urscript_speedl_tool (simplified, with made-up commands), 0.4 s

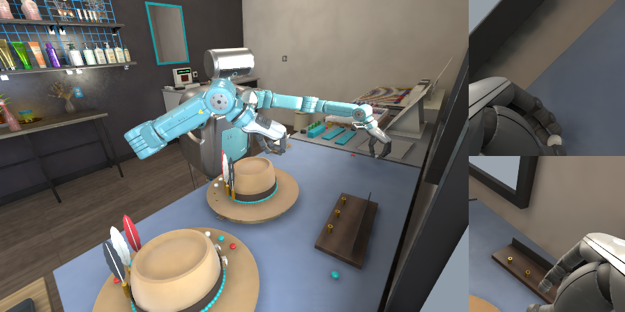R 98 257 553, 17 91 39, 92 0 -40, 9, tips 16 30 124, 16 64 125, 7 44 74. L 667 485 925, 0 100 0, -71 0 70, 10, tips 16 -34 124, 24 -58 126, 6 -59 125. Base. Camera 1320, -3 44 90, 100 6 0

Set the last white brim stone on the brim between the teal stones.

right: speedl(in_tool([0.000, 0.000, 0.000, 0.00, 0.00, 0.00]), a=5)
right: rq_move(230)
right: set_thumb([0.000, 0.000, 0.000])
right: set_index([0.000, 0.000, 0.000])
right: set_middle([0.000, 0.000, 0.000])
left: speedl(in_tool([0.169, 0.132, -0.051, 0.01, -0.01, 0.68]), a=5)
left: rq_move(255)
left: set_thumb([-0.002, -0.007, -0.001])
left: set_index([0.000, 0.004, -0.002])
left: set_middle([0.000, 0.004, -0.002])
set_base([0.000, 0.000, 0.000])
